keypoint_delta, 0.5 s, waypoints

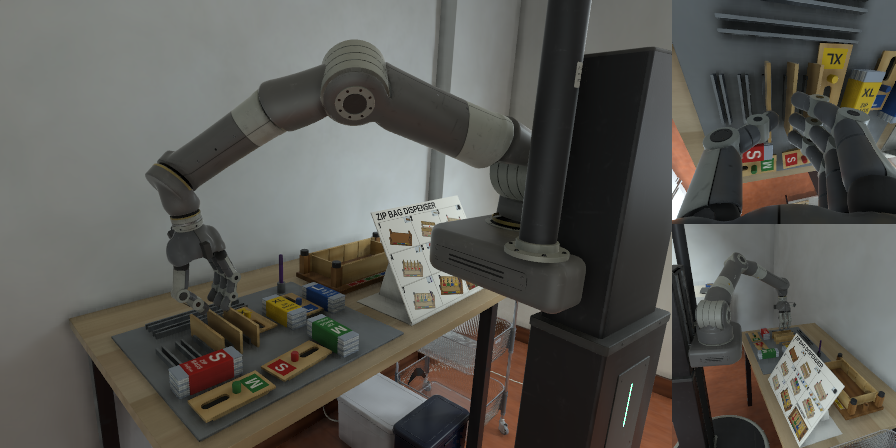R -266 381 848, 15 98 14, 71 -20 67, 13, tips 0 -19 175, 30 18 178, 0 17 178, -30 17 178. Base. Camera 493, 0 24 97, 100 -2 0

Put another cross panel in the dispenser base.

R492509487502499501496502495t500500500i500500500m500500500r500500500 B500500500
